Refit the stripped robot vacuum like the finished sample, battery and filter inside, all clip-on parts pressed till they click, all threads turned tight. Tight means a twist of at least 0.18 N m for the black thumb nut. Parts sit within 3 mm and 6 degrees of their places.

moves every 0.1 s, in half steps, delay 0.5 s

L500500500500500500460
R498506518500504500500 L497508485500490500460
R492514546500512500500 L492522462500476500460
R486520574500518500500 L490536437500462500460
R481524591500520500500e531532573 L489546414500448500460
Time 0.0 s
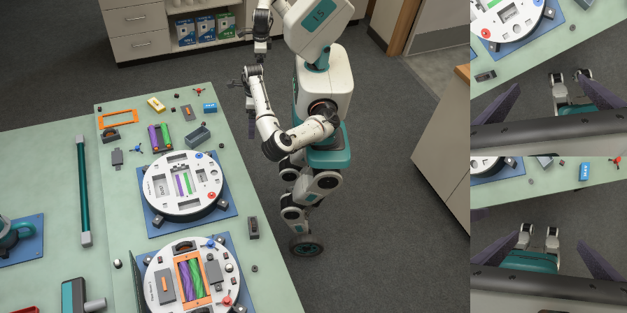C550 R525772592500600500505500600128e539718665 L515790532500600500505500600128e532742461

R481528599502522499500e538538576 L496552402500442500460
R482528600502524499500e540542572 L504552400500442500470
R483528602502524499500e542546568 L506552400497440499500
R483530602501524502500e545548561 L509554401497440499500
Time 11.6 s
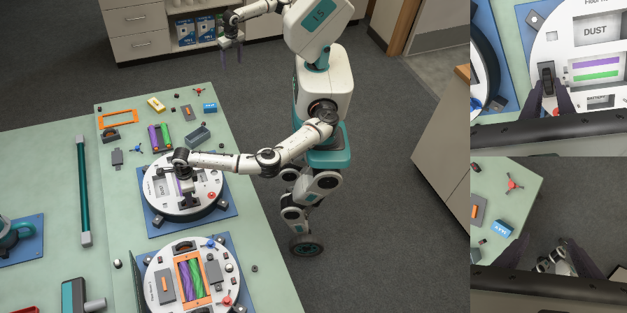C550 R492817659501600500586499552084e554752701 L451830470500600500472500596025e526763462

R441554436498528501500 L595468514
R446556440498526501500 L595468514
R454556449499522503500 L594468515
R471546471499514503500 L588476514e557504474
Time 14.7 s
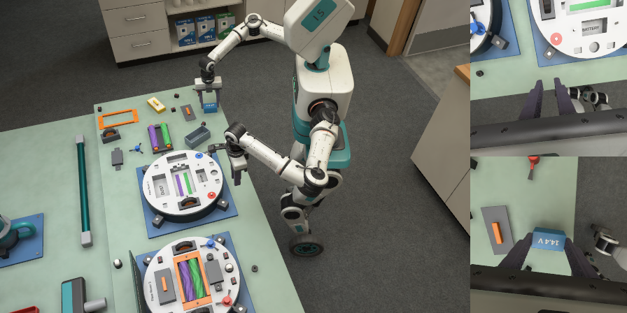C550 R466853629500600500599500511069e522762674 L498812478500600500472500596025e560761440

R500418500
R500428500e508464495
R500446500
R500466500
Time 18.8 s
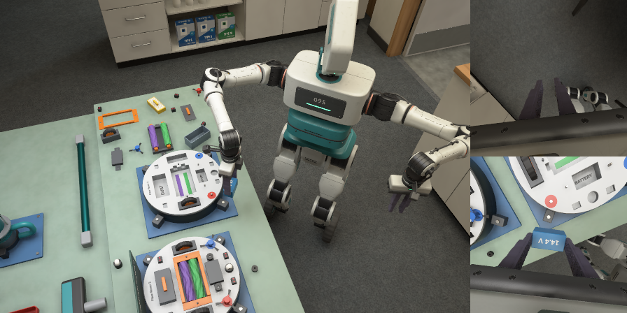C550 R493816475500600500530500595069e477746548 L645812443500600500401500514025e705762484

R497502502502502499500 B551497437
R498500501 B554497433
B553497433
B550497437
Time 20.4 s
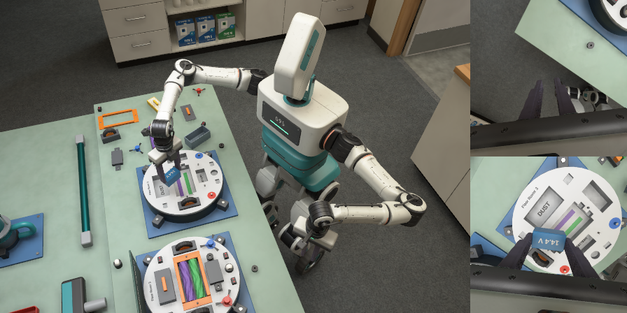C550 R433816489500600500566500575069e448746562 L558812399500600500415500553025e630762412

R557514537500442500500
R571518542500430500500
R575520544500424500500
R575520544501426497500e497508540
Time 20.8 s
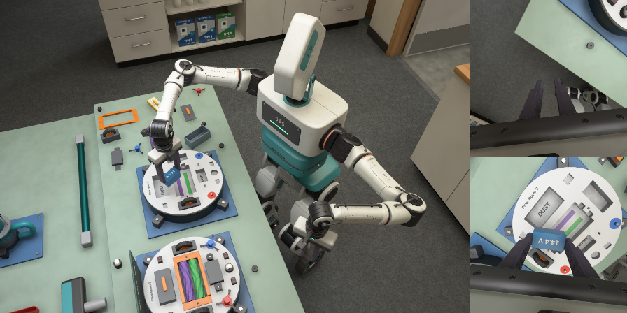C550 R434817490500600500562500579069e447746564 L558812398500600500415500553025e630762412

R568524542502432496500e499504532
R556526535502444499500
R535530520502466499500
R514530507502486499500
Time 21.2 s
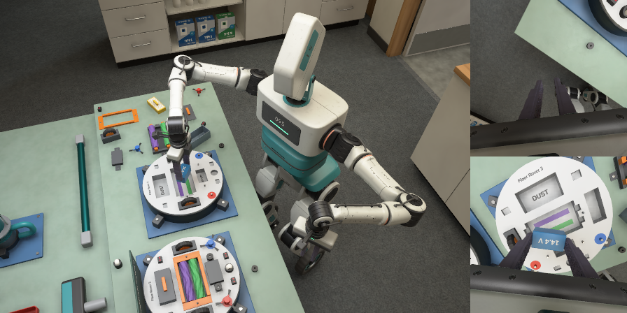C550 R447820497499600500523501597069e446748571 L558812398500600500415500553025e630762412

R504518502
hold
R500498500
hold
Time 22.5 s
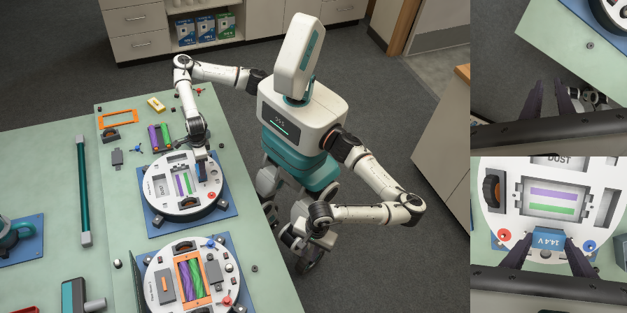C550 R461831506500600500473500596069e445752578 L558812398500600500415500553025e630762412

R501518502
R500514500
R500506500
hold
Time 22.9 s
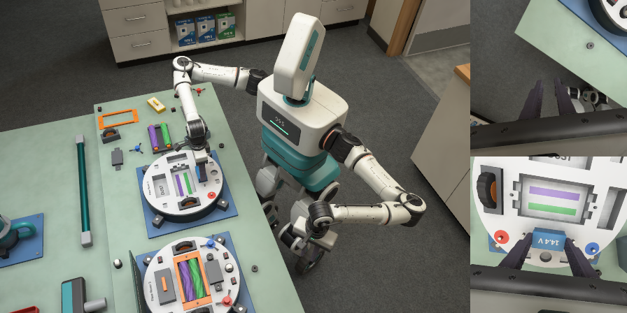C550 R461835506500600500473500596069e445754578 L558812398500600500415500553025e630762411

hold
R500502500500500500510
R500502500500500500507
hold
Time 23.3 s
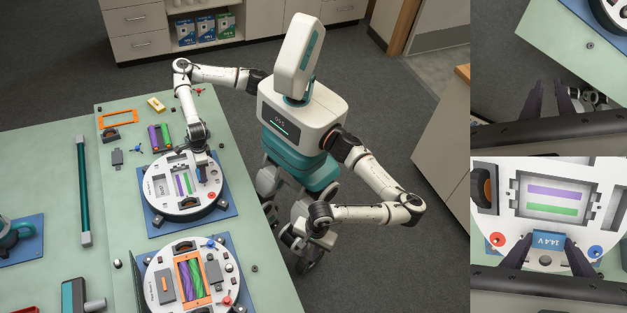C550 R461839506500600500473500596069e444756578 L558812398500600500415500553025e630762412

hold
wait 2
R499484503
R497458507500504500500
R480452528500518500468
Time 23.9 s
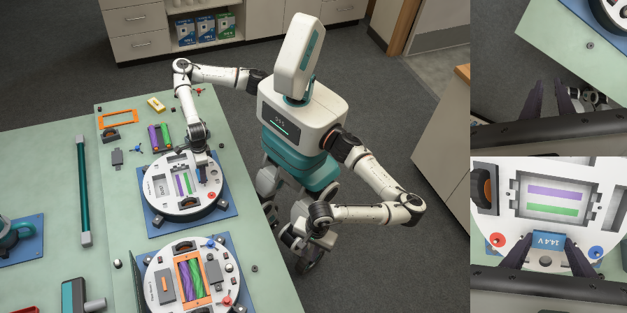C550 R461839506500600500473500596079e444756578 L558812398500600500415500553025e630762411

R456470565500540500500e512492576
R441490589500556500500e518502601
R437500597500560500500
R437504597502560499500
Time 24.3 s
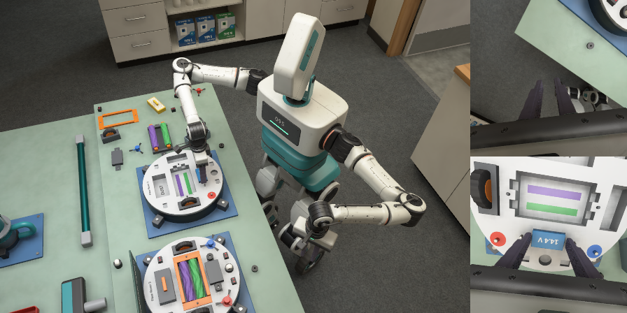C550 R461835507500600500474500597076e445754579 L558812398500600500415500553025e630762411

R435508595502562499500
R435510595500562500500
R437510597501560502500
R437512594503560501500
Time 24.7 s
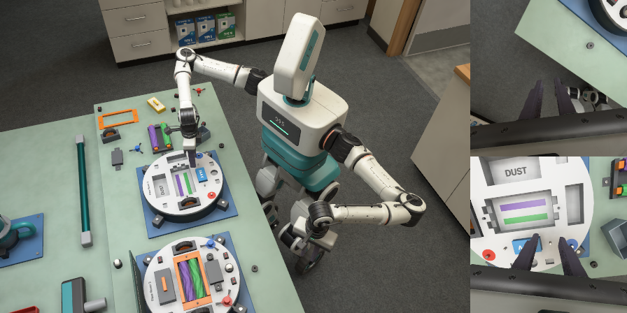C550 R449831524500600499512501599044e448755599 L558812399500600500415500553025e630762412

R437518594503560501500
R437522594501558502500
R437524594501558502500
R442528586500556500500
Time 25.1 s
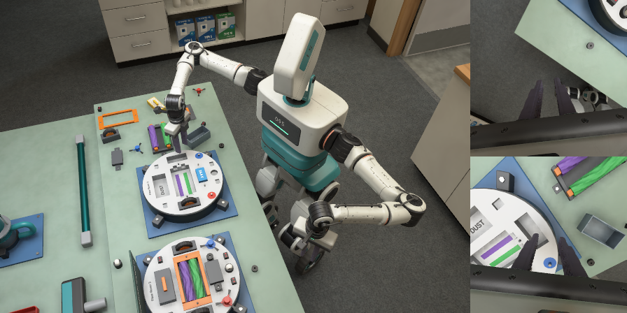C550 R435833545500600499556501583044e457762618 L558812398500600500415500553025e630762412

R450532573501548502500
R465532552503532501500
R482530524503516501500
R494524506
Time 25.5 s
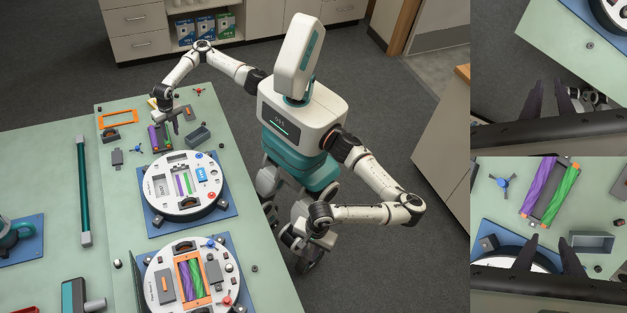C550 R421838566500600499587500549044e464767628 L558812399500600500415500553025e630762412

hold
hold
hold
R501510509498496501500
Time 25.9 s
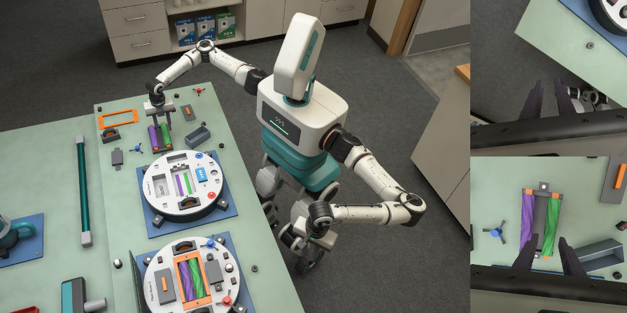C550 R413845578501600500597499525044e466769630 L558812398500600500415500553025e630762412

R504520517498494501500
R504528514500496500500
R501528504
R500524500
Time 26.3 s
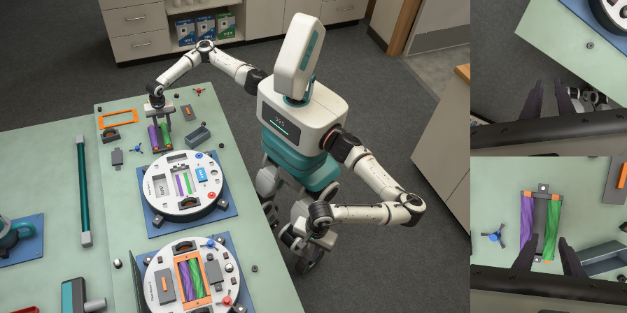C550 R413846578500600500597500525044e466769630 L558812398500600500415500553025e630762411

R500516500
R500508500
hold
hold
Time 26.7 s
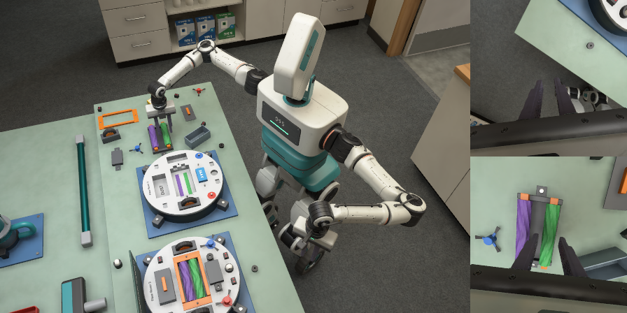C550 R413851581500600500596500527044e467770631 L558812398500600500415500553025e630762412

R500500500500500500460
R500500500500500500460
R500500500500500500460
hold
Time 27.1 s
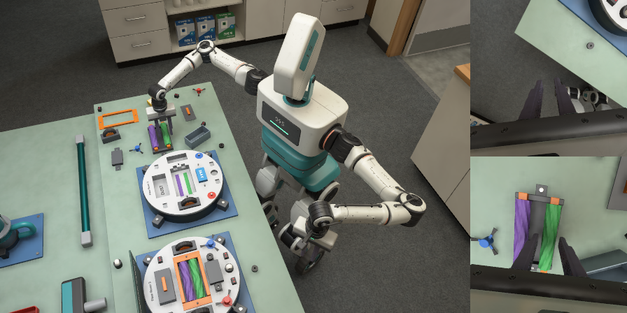C550 R413854581500600500596500528044e467770631 L558812398500600500415500553025e630762411

R500500500500500500460
R500500500500500500490
R500496500500500500490
R500482500500500500490
R500466500
R500448500
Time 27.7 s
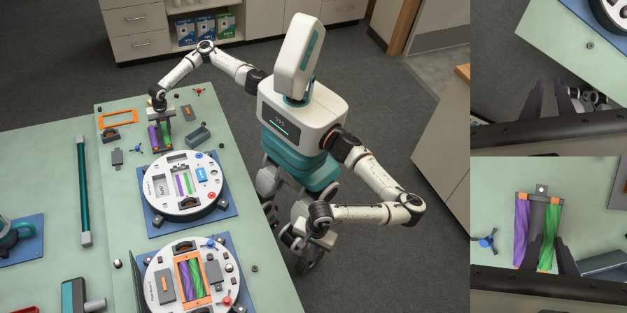C550 R413854581500600500596500528029e467770631 L558812398500600500415500553025e630762411

R500438500
R500450500
R500468500
R500484500
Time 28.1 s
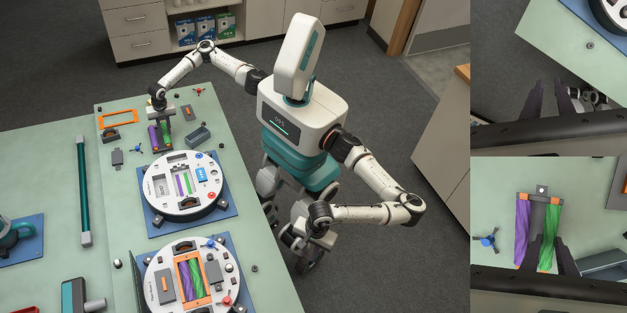C550 R413851581500600500596500527029e467770631 L558812398500600500415500553025e630762411

hold
hold
hold
R511488476
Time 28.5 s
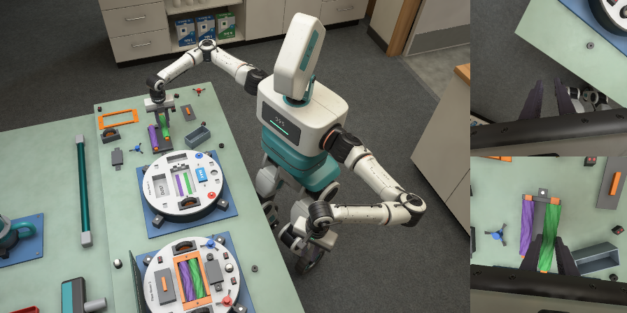C550 R413839581500600500596500528029e468770632 L558812398500600500415500553025e630762411

R521474448
R529464428
R535462418
R535470410
R537480407
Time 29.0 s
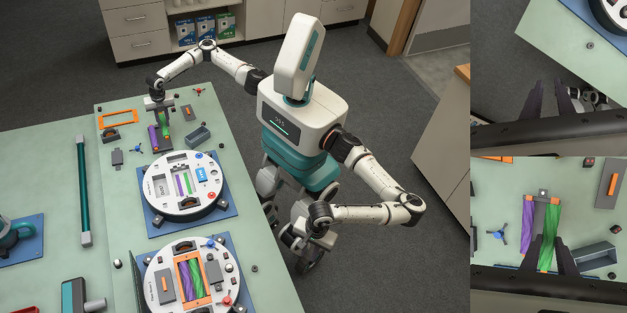C550 R413839581500600500596500528029e468769632 L558812398500600500415500553025e630762411

R540490404
R540494404e463478443
R538496405e464476438
R538496405e465478428
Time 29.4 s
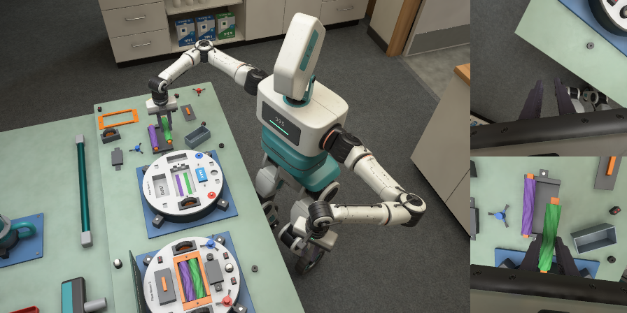C550 R420831564499600500596501527029e461766625 L558812398500600500415500553025e630762411

R540496404
R538496405
R537496404
R538496405
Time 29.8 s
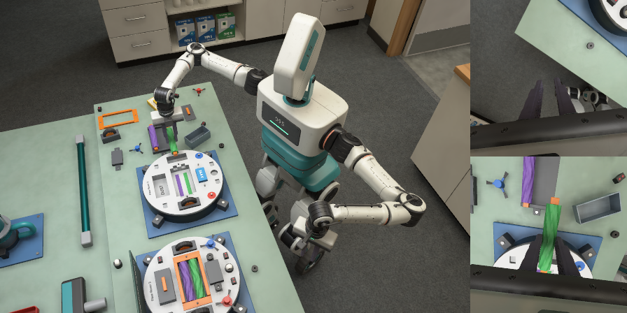C550 R429829543499600500596500527029e453762611 L558812398500600500415500553025e630762411

R537502411e487486415
R531508423
R519518452
R507526481
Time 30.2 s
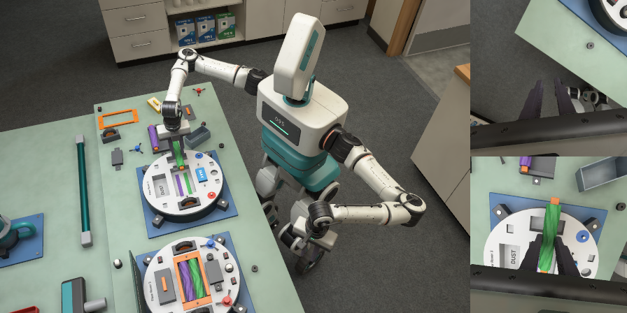C550 R438828521500600501596500527029e446758593 L558812398500600500415500553025e630762411

R501518497
hold
hold
hold
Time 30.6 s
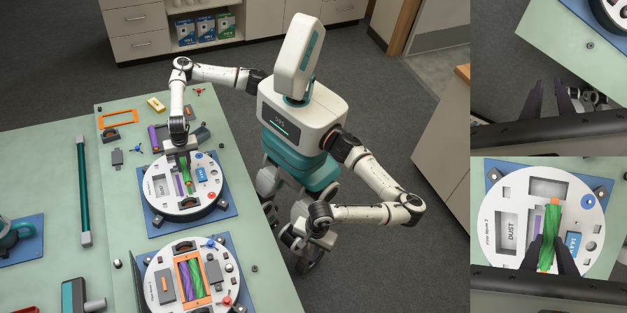C550 R446829503500600501596500528029e444757577 L558812398500600500415500553025e630762411

R500506500
R499512498
R501516497
R502516499
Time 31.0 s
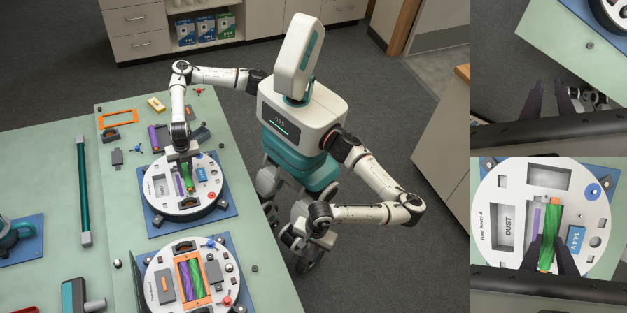C550 R446832502500600500596500527029e444758577 L558812398500600500415500553025e630762411

R500516500
R500516500
R500516500
R500514500
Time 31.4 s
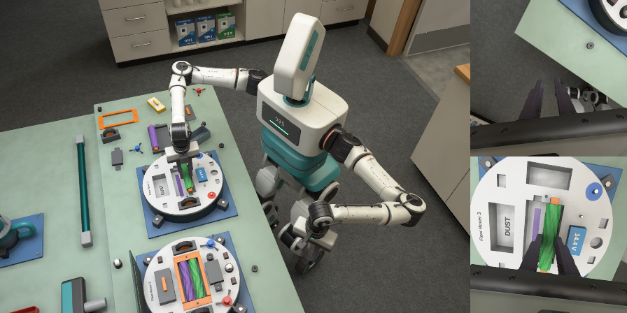C550 R446834502500600500596500527029e444759576 L558812398500600500415500553025e630762411

R500508500
hold
R500500500
hold
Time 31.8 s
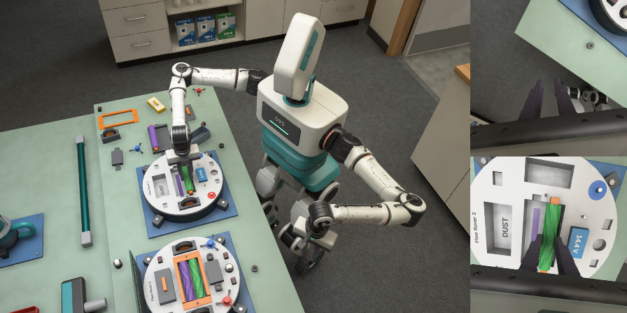C550 R446838502500600500596500527029e444760576 L558812398500600500415500553025e630762411

R500500500500500500510
R500500500500500500504
hold
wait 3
R500496500
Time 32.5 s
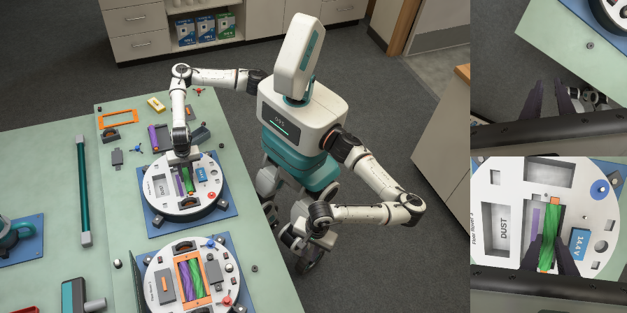C550 R446839502500600500596500528029e444761576 L558812398500600500415500553025e630762411

R498472504
R492452513500500500511
R475462543
R456484572
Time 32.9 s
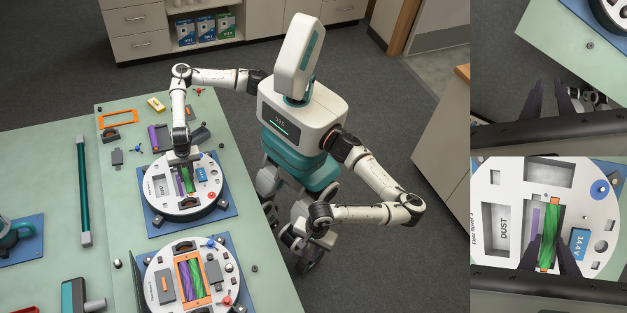C550 R446839502500600500596500528033e444761576 L558812398500600500415500553025e630762411

R448498584e512502581
R446504586
R446506586
R446508586502500499500
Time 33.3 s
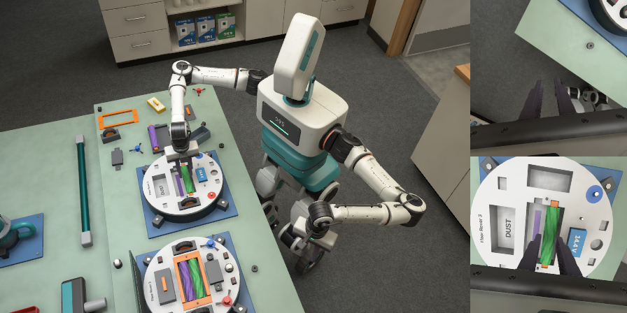C550 R443832506499600500596501528033e444759581 L558812398500600500415500553025e630762411

R446508586
R448508584
R448510584
R448514584
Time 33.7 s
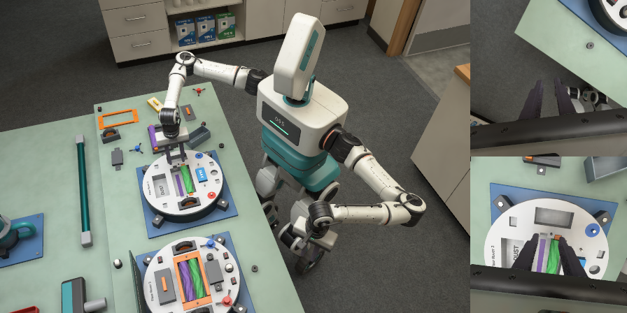C550 R431832525500600499596500528044e447760599 L558812398500600500415500553025e630762412

R448516584
R447518583
R447518583
R448520582e515502519
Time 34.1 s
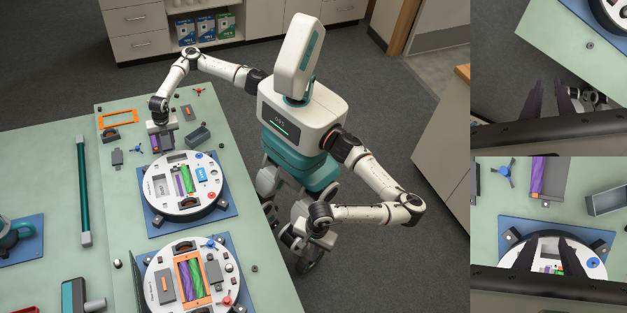C550 R419834544501600500596500528044e452764611 L558812398500600500415500553025e630762412

R452522577e513498516
R459526565
R475530538
R491530515
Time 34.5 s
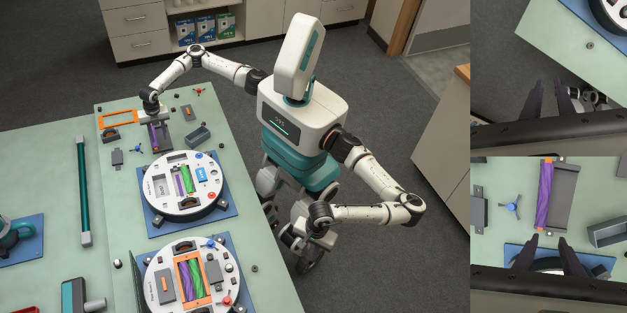C550 R408838563501600500596499528044e457767619 L558812398500600500415500553025e630762412

R499518503
hold
R499500498
hold
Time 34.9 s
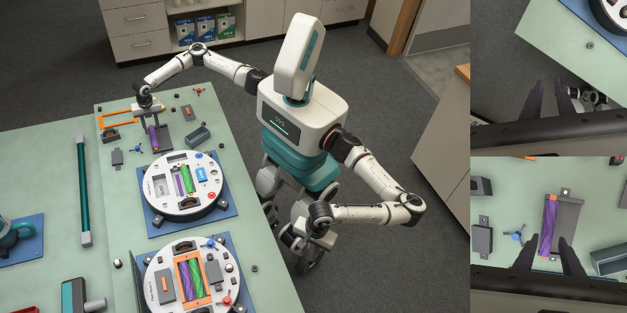C550 R399844576501600500596499528044e458767621 L558812399500600500415500553025e630762412

R499502498
R500518500
R500534500
R500536500
R500526500
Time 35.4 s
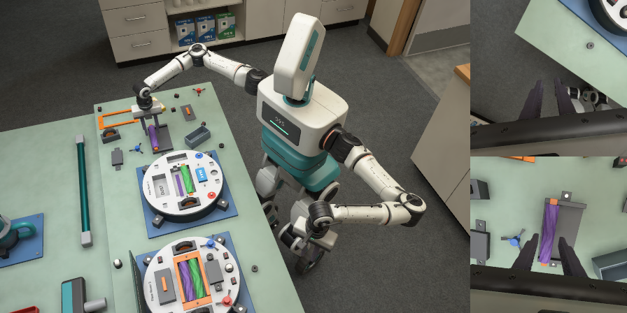C550 R399846577500600500596500528044e458767621 L558812398500600500415500553025e630762412

R500514500
hold
hold
R500500500500500500460
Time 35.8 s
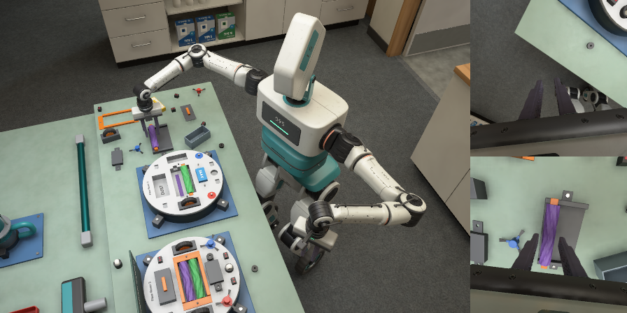C550 R399851576500600500596500528044e458768620 L558812398500600500415500553025e630762411

R500500500500500500460
R500500500500500500460
R500500500500500500465
hold
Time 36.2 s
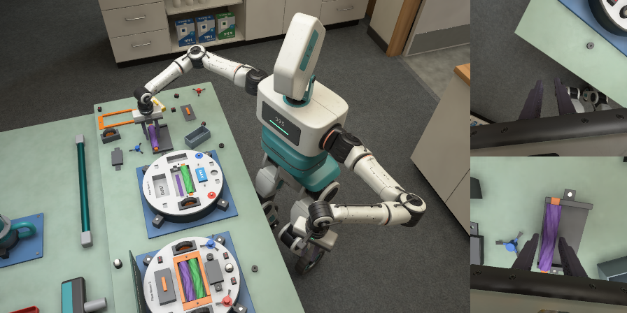C550 R399854576500600500596500528044e457769620 L558812398500600500415500553025e630762411

hold
R500496500
R500482500
R500466500
R500448500
R500438500
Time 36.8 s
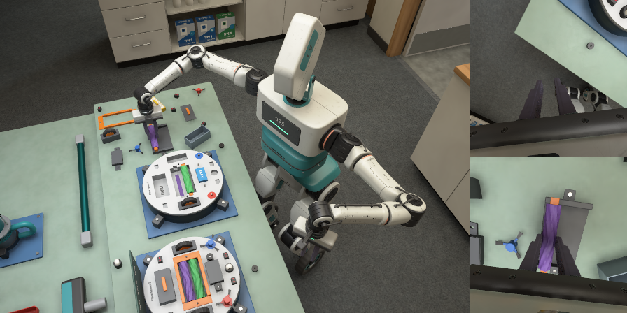C550 R399854576500600500596500528029e457769620 L558812398500600500415500553025e630762411

R500450500
R500468500
R500484500
hold
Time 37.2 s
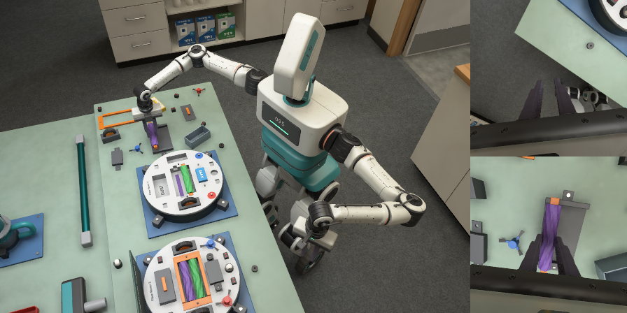C550 R399849577500600500596500528029e458768620 L558812398500600500415500553025e630762411

hold
hold
R512488475
R526476449
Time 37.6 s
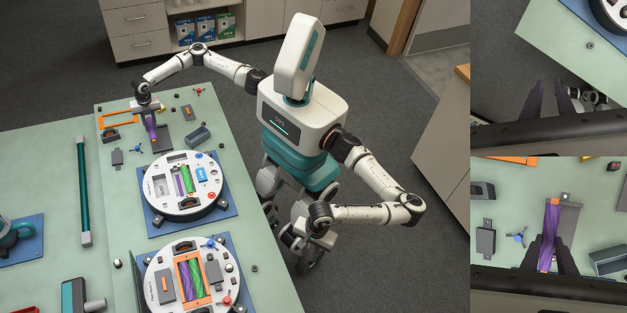C550 R399839576500600500596500528029e459767621 L558812398500600500415500553025e630762411

R535466429
R540462419
R543468412e482480469
R546478410
R545486408
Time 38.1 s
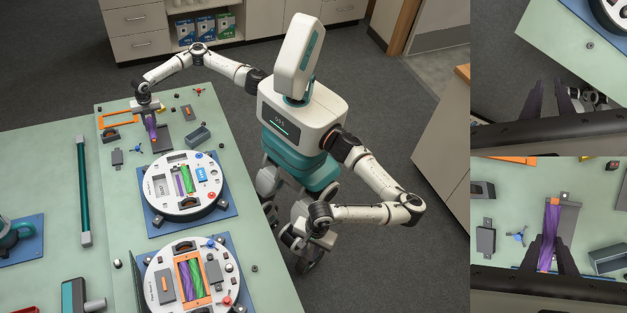C550 R401837573500600500596500527029e458766620 L558812399500600500415500553025e630762411

R547494407
R547498407
R546496406
R547496407
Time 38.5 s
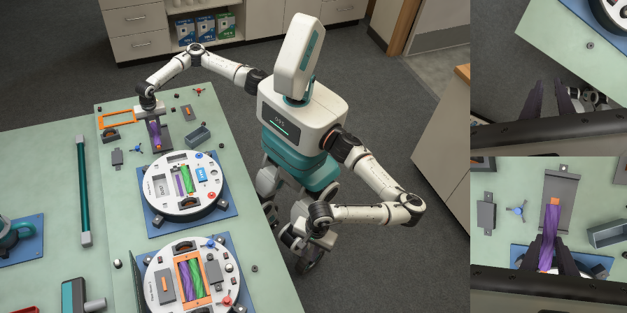C550 R410830555500600500596500528029e454763614 L558812399500600500415500553025e630762411

R547496407
R547496407
R545498408e488484427
R541502413
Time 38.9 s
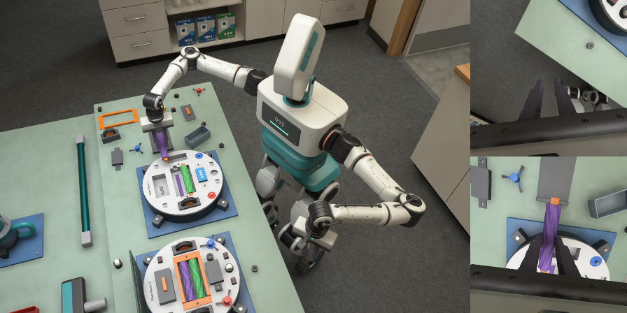C550 R419829537500600501596500528029e450761605 L558812398500600500415500553025e630762411

R536508424
R524518453
R510524482
R501518497
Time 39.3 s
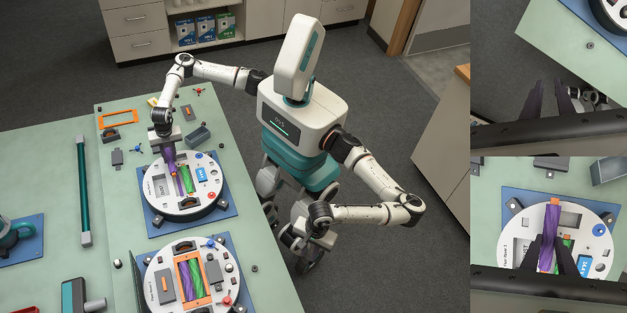C550 R431828513500600501596499528029e445758584 L558812398500600500415500553025e630762411

hold
R500500500
hold
R500500500
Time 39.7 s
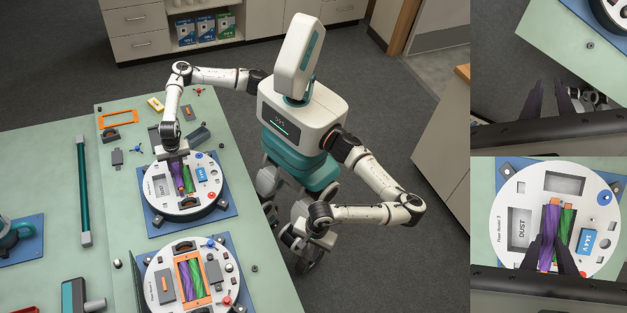C550 R437831500500600501596500528029e444758574 L558812398500600500415500553025e630762411

R499506498
R499512498
R499516498
R500516500
R500514500
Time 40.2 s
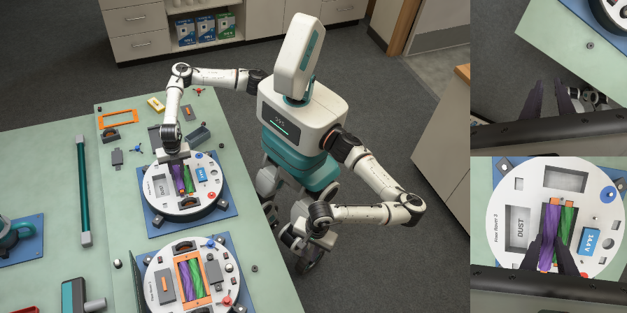C550 R438832499500600500596500528029e444759574 L558812398500600500415500553025e630762411

R500514500
R500514500
R500514500
R500508500
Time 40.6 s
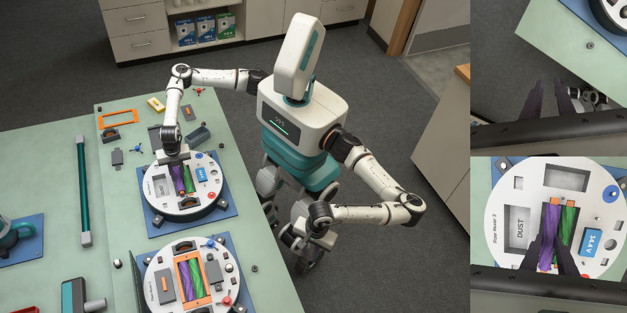C550 R437835499500600500596500528029e444760573 L558812398500600500415500553025e630762411

hold
hold
R500500500498500501510
R500500500498500501504
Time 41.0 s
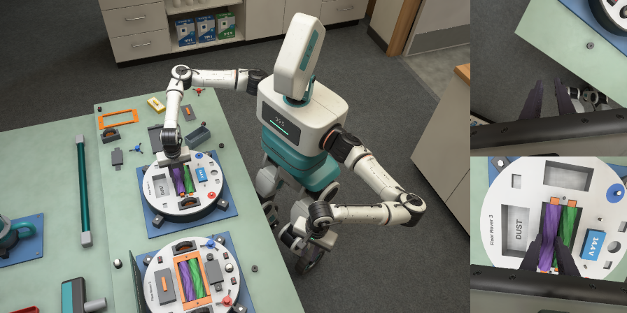C550 R437838499500600500596500528029e443761573 L558812398500600500415500553025e630762411

R500500500500500500500
hold
R505498504
R499476513
